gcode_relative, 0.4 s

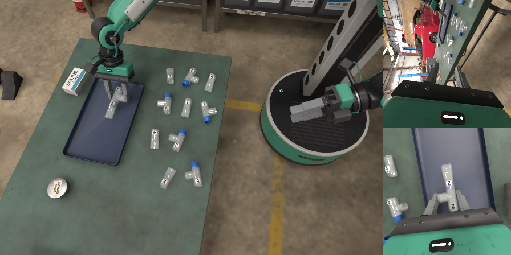R 451 -876 33, 41 0 -91, -2 -100 -1, 44. L 489 -347 151, 29 -89 -34, -10 33 -94, 41. Camera 831 -527 732, -40 -12 -91, -19 98 -4

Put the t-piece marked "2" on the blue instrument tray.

T1 G91 G1 X0.8 Y0.5 Z-9.4 A-0.4 B0.2 C0.5 S34.2
